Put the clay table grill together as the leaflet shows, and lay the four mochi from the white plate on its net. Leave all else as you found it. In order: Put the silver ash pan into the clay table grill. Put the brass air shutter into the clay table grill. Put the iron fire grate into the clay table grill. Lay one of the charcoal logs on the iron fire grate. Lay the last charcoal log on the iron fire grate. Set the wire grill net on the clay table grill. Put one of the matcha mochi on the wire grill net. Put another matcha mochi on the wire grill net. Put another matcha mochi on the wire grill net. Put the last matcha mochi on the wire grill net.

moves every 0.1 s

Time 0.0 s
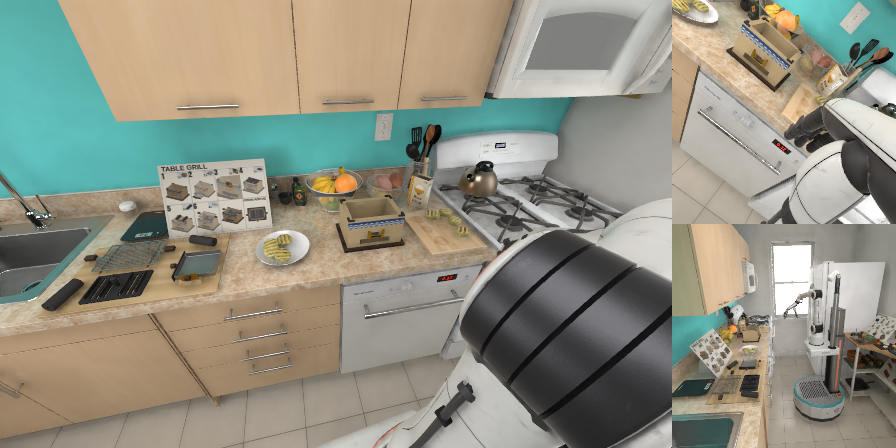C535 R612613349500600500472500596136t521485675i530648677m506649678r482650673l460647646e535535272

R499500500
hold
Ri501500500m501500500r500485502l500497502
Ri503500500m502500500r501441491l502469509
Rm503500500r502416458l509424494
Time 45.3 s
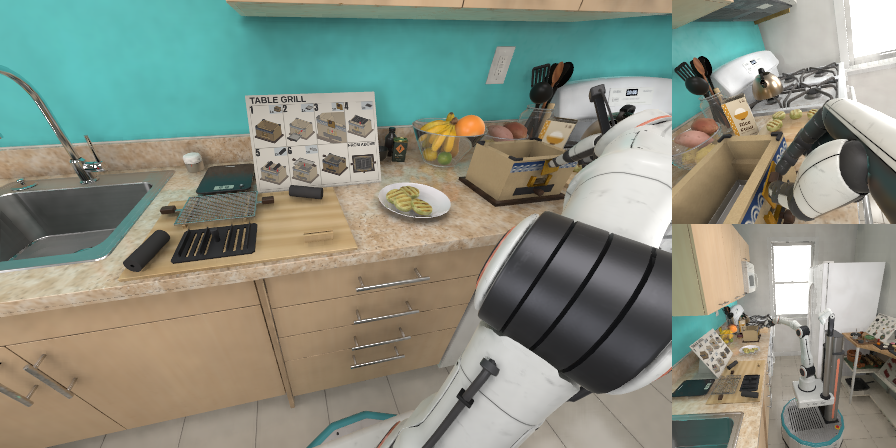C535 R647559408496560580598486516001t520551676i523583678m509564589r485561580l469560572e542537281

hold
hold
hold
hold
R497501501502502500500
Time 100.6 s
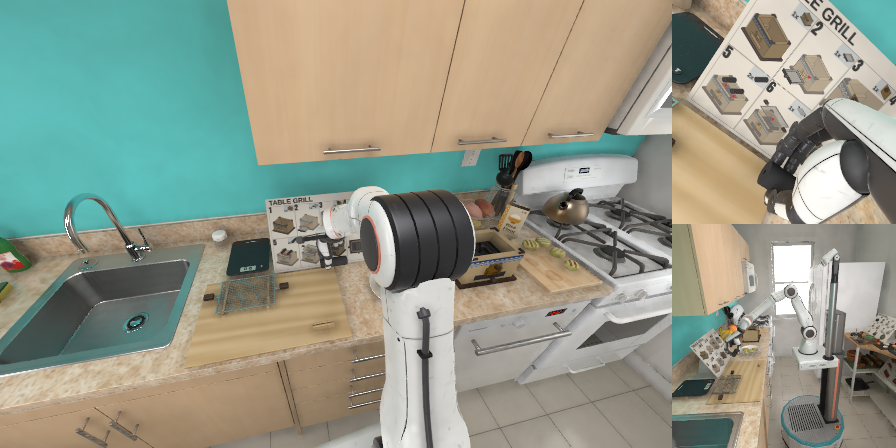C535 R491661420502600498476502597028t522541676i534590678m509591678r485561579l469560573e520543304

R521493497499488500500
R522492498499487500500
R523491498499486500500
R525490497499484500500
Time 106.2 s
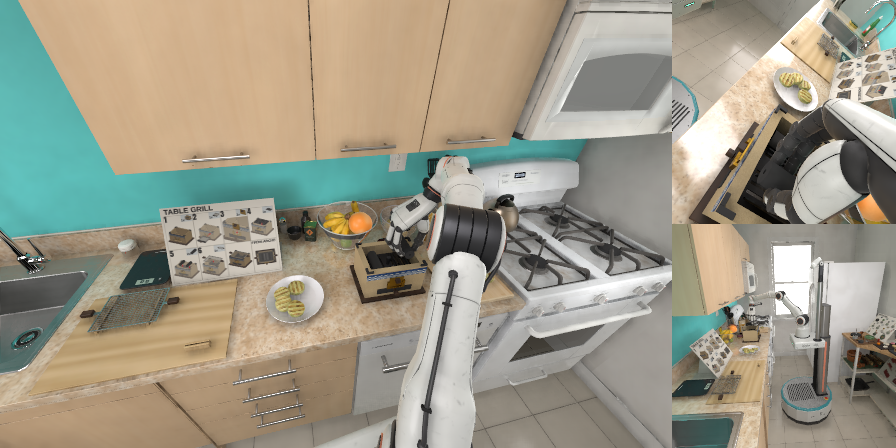C535 R561643415510599503402511481028t523541676i534591678m509590678r485561579l469560573e550563328

R499520499
R499520498
R499520499
R500518499
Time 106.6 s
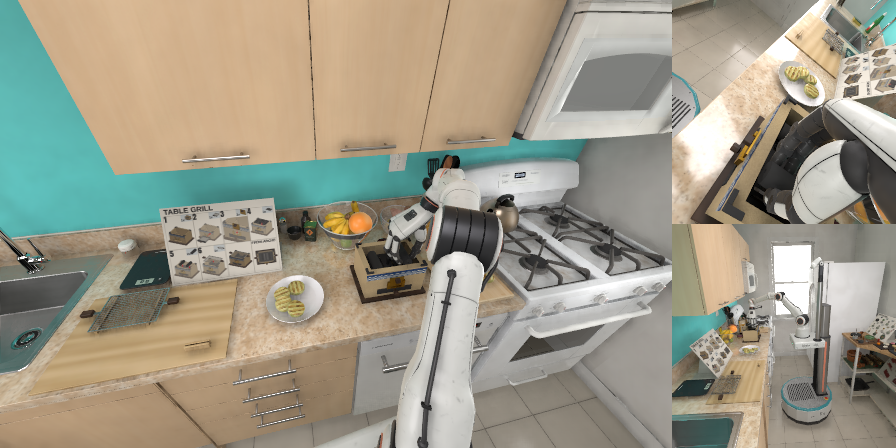C535 R561651415510599503402511481028t522541676i533591678m509590678r485561579l469560573e551564330

R500517498
R500513498
R500509498
hold
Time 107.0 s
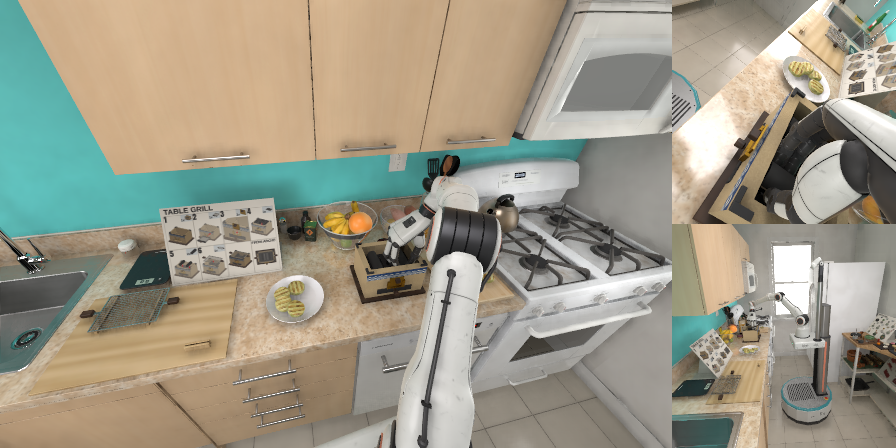C535 R561658415510599503402511481028t522541676i533591678m509590677r485561579l469560573e551566331

R499500499
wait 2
R500500499t500510498i500495499m500496499
Rt500501500i500501500m500500501
Rt500499500m500501500
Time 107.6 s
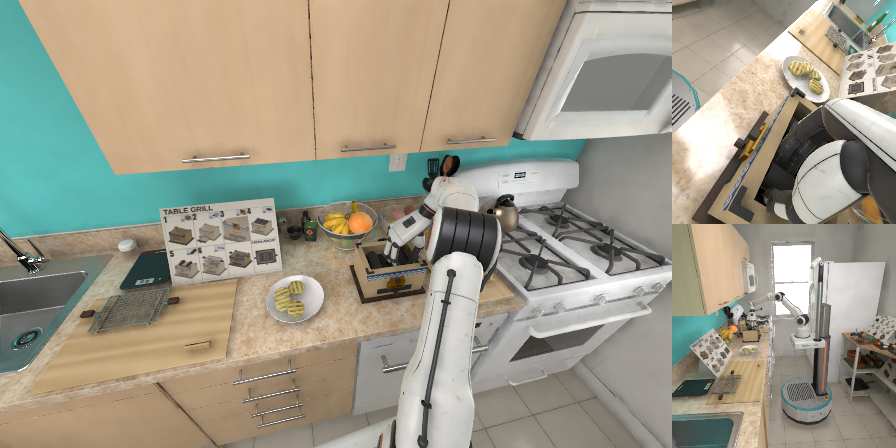C535 R561658415510599503402510481029t522540677i534591678m509590677r485561579l469560573e551565331

Rt500499500i500502500m500502500
Rt500498500i500502500m500503500
hold
hold
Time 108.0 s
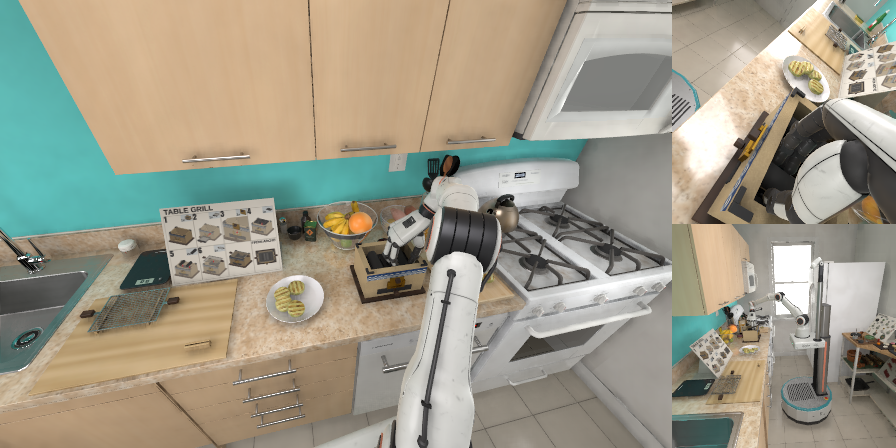C535 R561658415510599503402511481032t523540676i533594678m509592677r485561579l469560573e551565331

Rt500497500
Rt500496500
hold
Rt499495500r501500500l499500500
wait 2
R500487499t499494501
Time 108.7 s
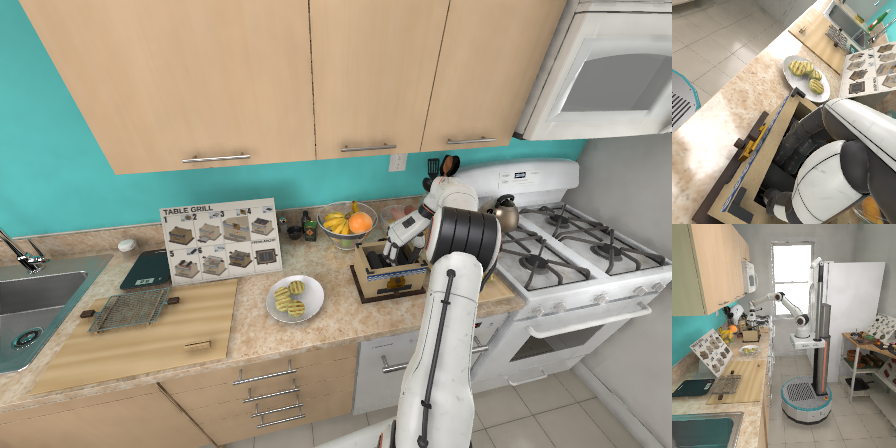C535 R561658415511599503402511481033t522539676i533594678m509593677r486561579l467560573e551565331

R498473498r499500500l501500500
R496464498t500496501
R493465497i500504500m500505500r499500504l501500503
R481472496499503500500t500501500r500498505l502497507
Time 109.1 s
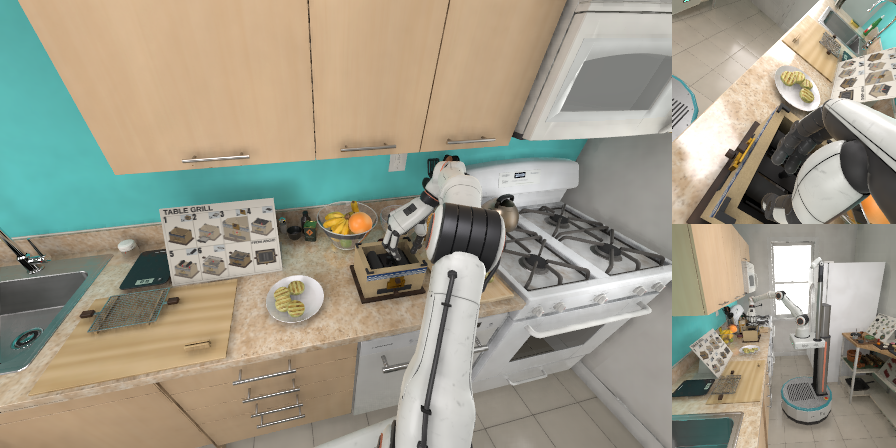C535 R559645415510599504402511481039t522534677i533595678m509594677r486561580l468560573e549562328

R468482495499507500500m500504501r500497510l502496509
R456493494500509501500m500502501l501498505
R451501493500510501500r500501505l500500502
R448504492500511501500r500500503l500500502
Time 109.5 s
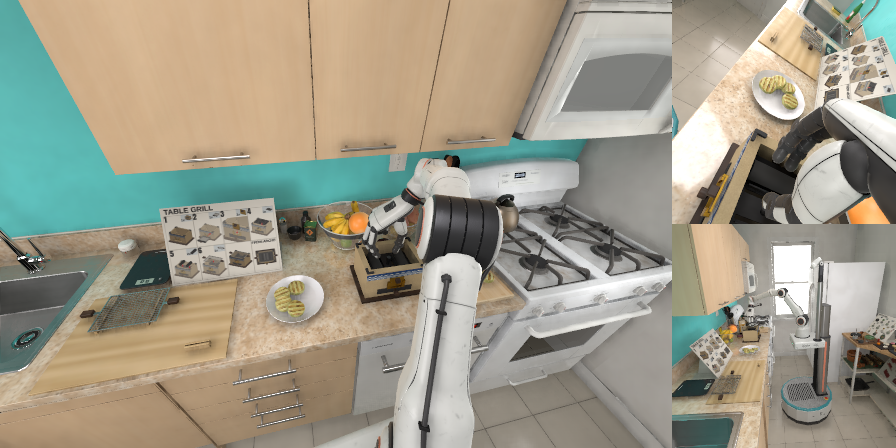C535 R539642412510599501401510495042t522535677i533598678m509598678r486559590l469557581e542554322

R448505492501511501500r500500503l501499504
R447504492501512502500
R448504492501511502500r500499502
R449505493501511502500
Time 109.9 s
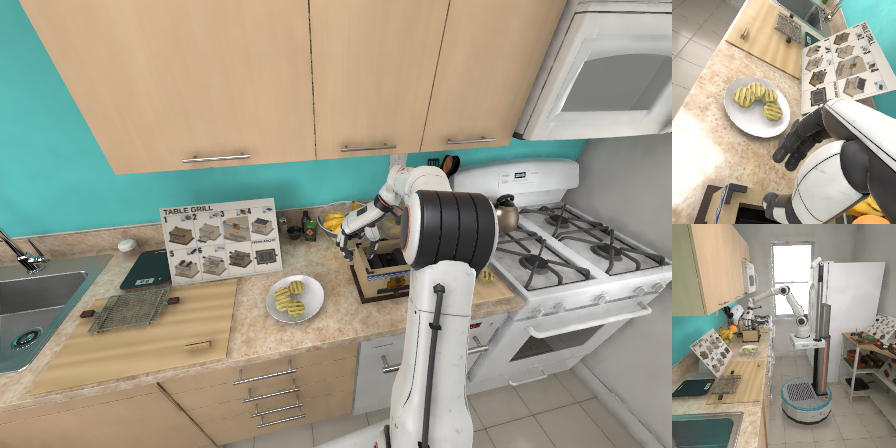C535 R519644410510600499401510511042t522535677i533598678m509598678r486558593l470555585e534548314

R448505492501511502500
R448505492501511502500
R449504493502511501500
R449505493502511501500
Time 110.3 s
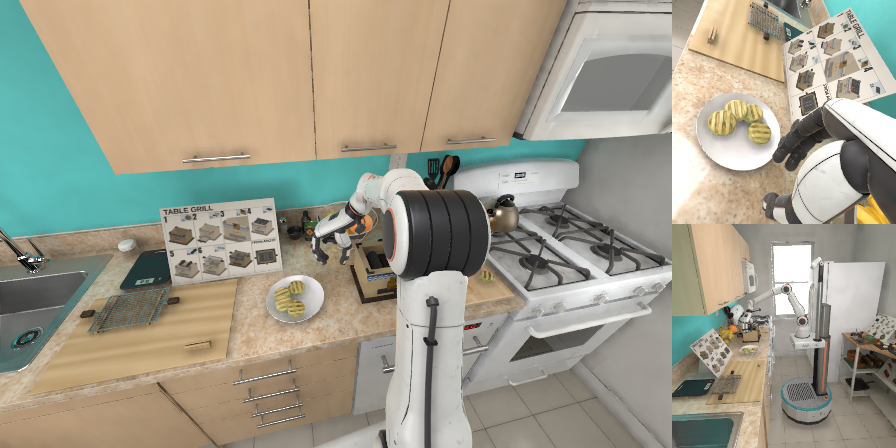C535 R497647407509600498404509527042t522535677i533598678m509598678r486557594l470555585e527544308

R448505492502512502500
R449505492502512502500
R448504492502511502500
R449504493502511502500
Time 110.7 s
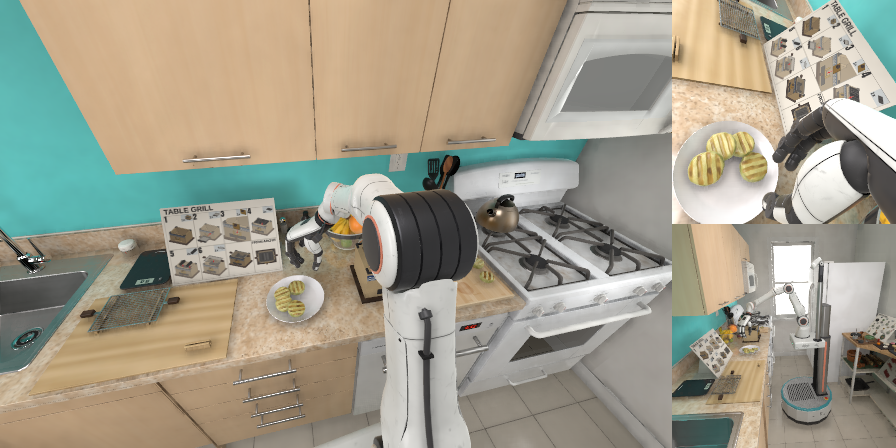C535 R471650404507600497411507546042t522535677i533598678m509598678r486557594l470555585e521543304

R448505493502511502500
R449505492502511501500
R448505492502511501500
R448505492502511502500
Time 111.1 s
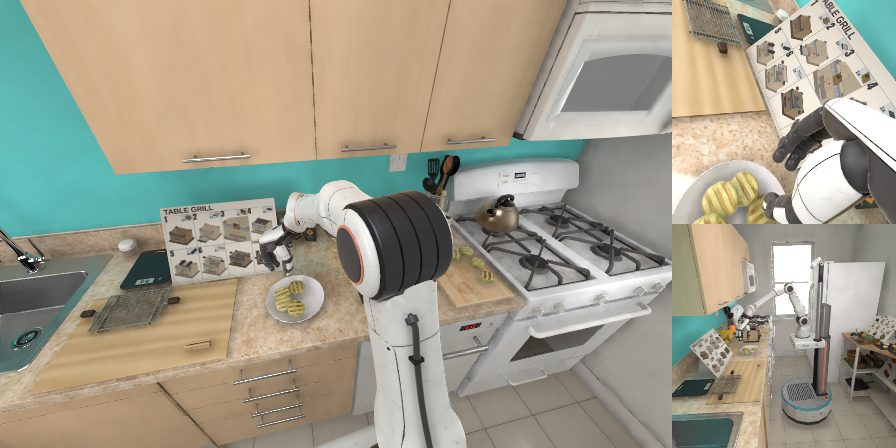C535 R449652401505600497421506560042t522535677i533598678m509598678r486557594l470555585e514543302

R448505493502511502500
R449505493502511502500
R449505493502511501500
R449505493502511501500
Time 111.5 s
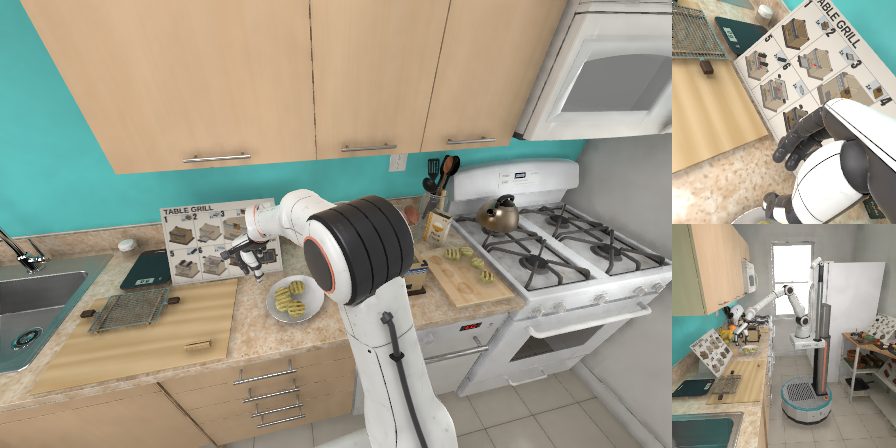C535 R429655399504600497430505572042t522535677i533598678m509598678r486557594l470555585e505545303

R447504493502511502500
R448505492502511502500
R448505492502511501500
R449505493502511501500
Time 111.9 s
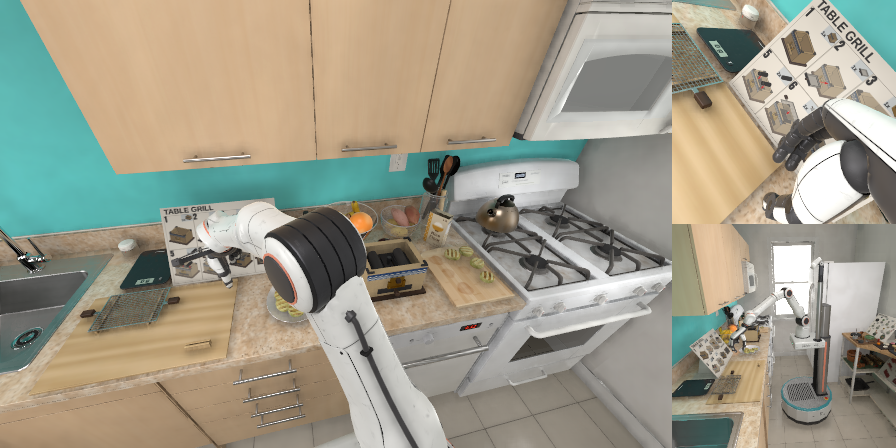C535 R403658395502600497445504584042t522535677i533598678m509598678r486557594l470555585e493551305

R449505493502511501500
R449505493502512501500
R449505493502512501500
R449506493502511501500
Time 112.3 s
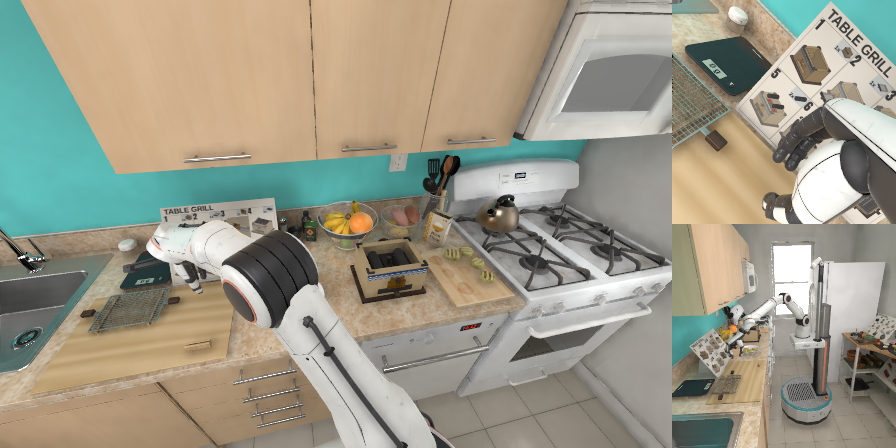C535 R381660392501600498461502592042t522535677i533598678m509598678r486557594l470555585e479561307

R450506494502510500500
R452505494502510500500
R457504494502510501500
R466503495502508501500
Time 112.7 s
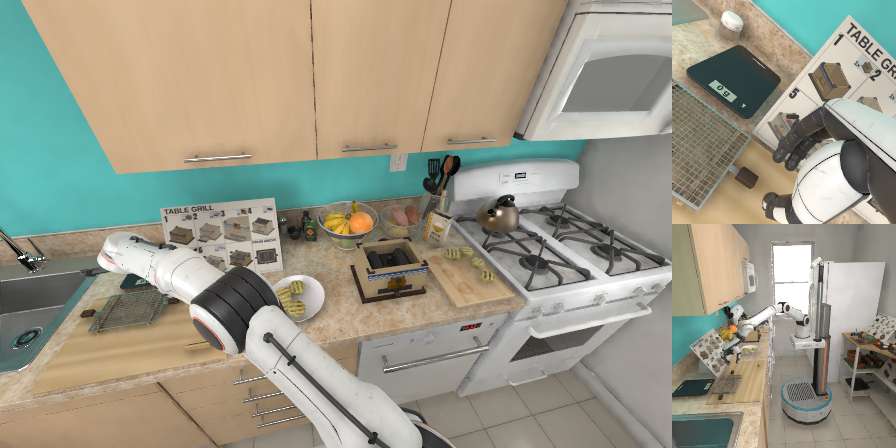C535 R360662390501600499476501597042t522535677i533598678m509598678r486557594l470555585e463579308

R475502496502505501500
R486501497501502501500
hold
hold
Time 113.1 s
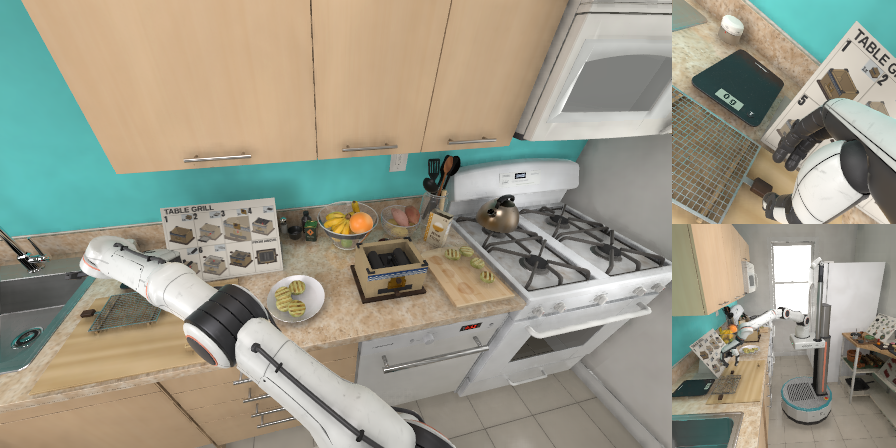C535 R355663389500600500480500598042t522535677i533598678m509598678r486557594l470555585e457590308

hold
R502511501t500502500i500498500m500498500
R502523502500501501500t500504499i500497499m500498499l500500499
R502527502t499501500i500498500m500498500l501500500
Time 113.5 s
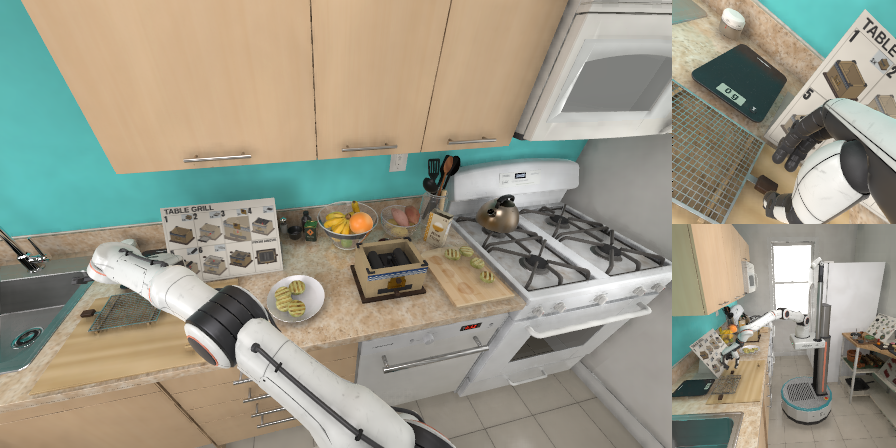C535 R355670390500600500480500598037t522537676i533596678m509596678r486557594l470555585e457591308

R502523501
R502520500
R502517500
R502510500
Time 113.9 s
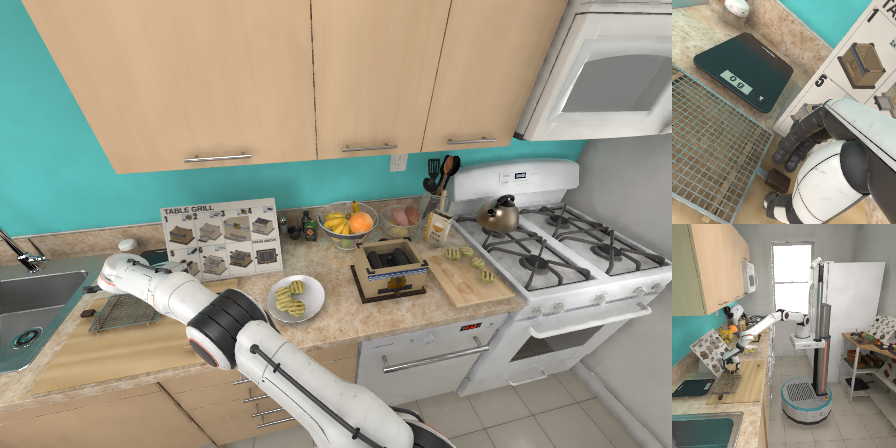C535 R355679390500600500480500598038t521536677i533596678m509596678r486557594l470555585e456594309

hold
hold
R501498499t500502500i500496500m500497500
Rt500505500i500494500m500495500
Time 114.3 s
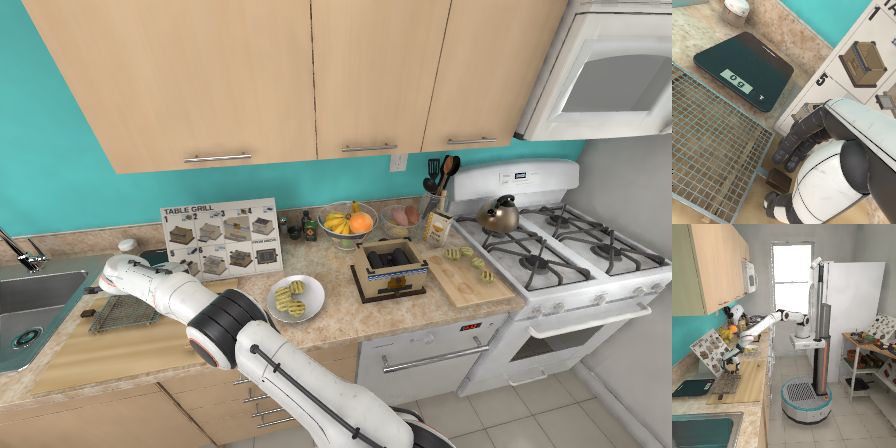C535 R355679391500600500480500598036t521537677i533594678m509594678r486557594l470555585e456595309

Ri500494500m500495500
Rt500505500i500494500m500495500
Rt500504500i500494500m500495500
Rt500504500i500494500m500495500
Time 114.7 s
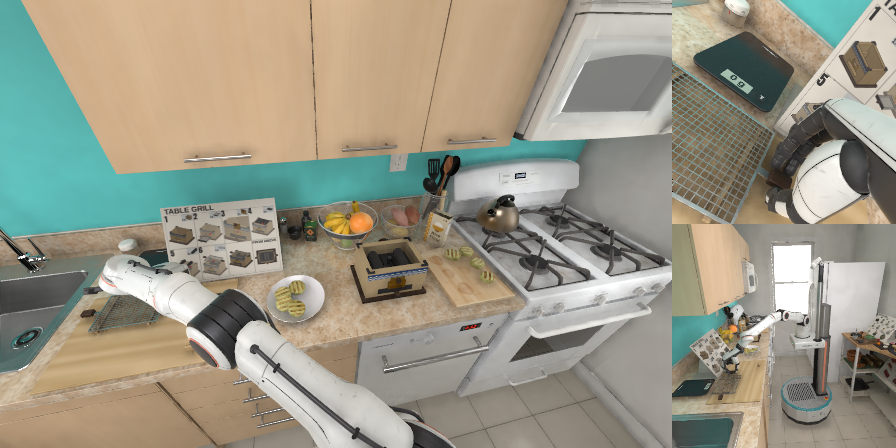C535 R355679391500600500480500598022t521543677i533586678m509588678r486557594l470555585e456595309

Rt500504500i500494500m500495500
Rt500499500i500498500m500495500
Rt500499500i500499499m500494500
Rt501508498i499494498m500497498l500500499
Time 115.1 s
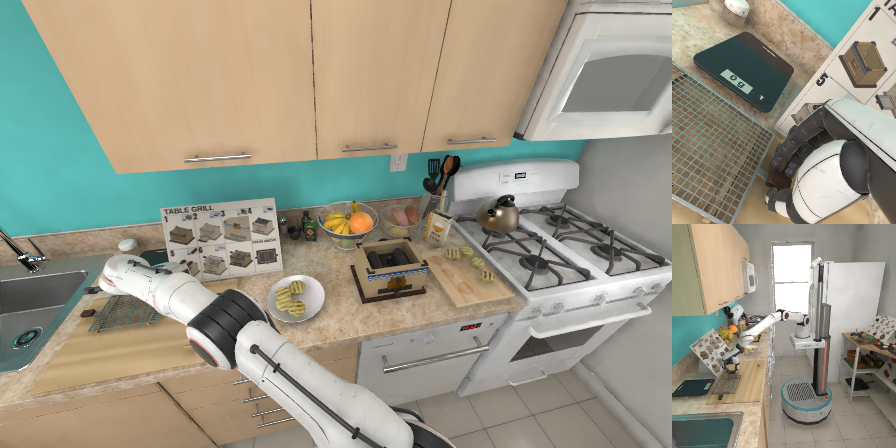C535 R355679391500600500480500598020t521542677i534584679m509583679r486557594l470555585e456595309

Rt502523494i498489497m500493496r500500496l500500497
Rt503535488i497483494m499489493l501500496
Rt504536486i497482493m499486493r500500496
Rt504536487i497481493m499485493r500500496l501501496
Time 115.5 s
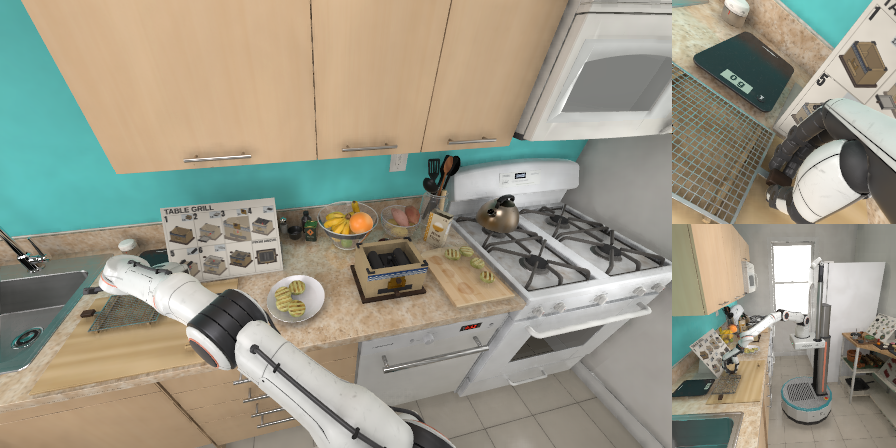C535 R355679391499600500480500598016t521546676i534582678m509583677r486557590l470555581e456595309

Rt504535487r500500496
Rr500501496l501501497
Rr500501496l500501497
R502497499
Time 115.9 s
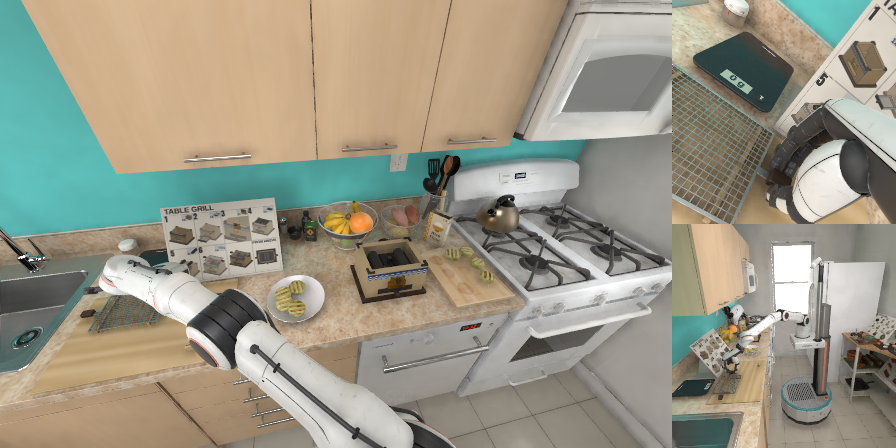C535 R355679391499600500481500598016t521546677i534582679m509583678r486557585l470557577e456595309

R503488499499500504500r500501496l500501497
R504477500499500508500
R509471501499500509500r499501497l500501497
R515471502498500509500
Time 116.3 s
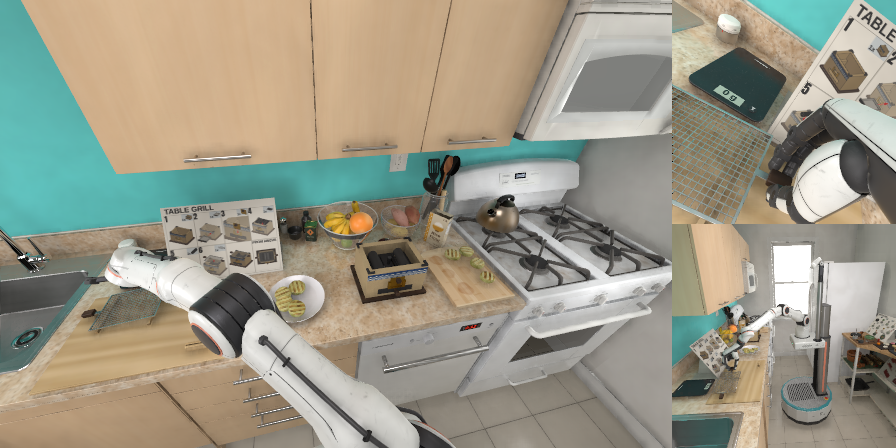C535 R357670391489599499481499598016t521546677i534582679m509583677r486558581l469558573e460584309

R528474504498500506500r499502498l500501498
R541477507499500503500
R548480508
R551480508
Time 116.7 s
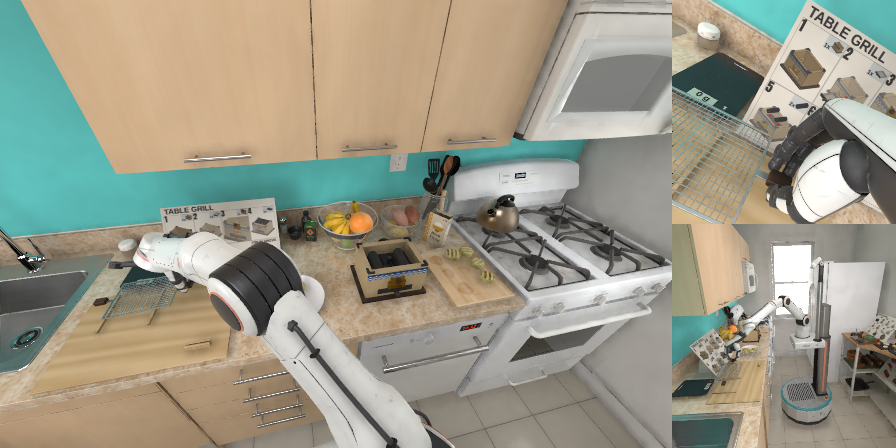C535 R371662394485599498481499598016t521546677i534582679m509583677r486560580l469559572e473567307

R551480508
R551481508
R552481508i496480492r500501499
R551481508
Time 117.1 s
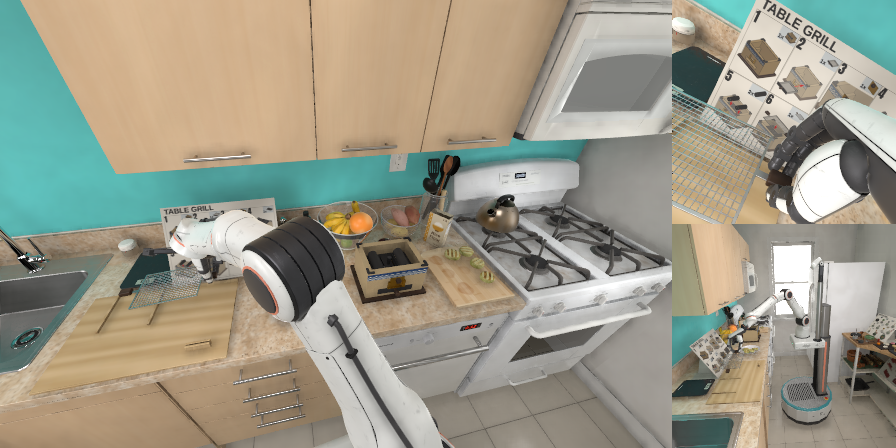C535 R396654398485599498481499598016t521545677i535582679m509583677r486560579l469559572e487554304

R551481508
R551481508
R552482508499501500500
R552484509
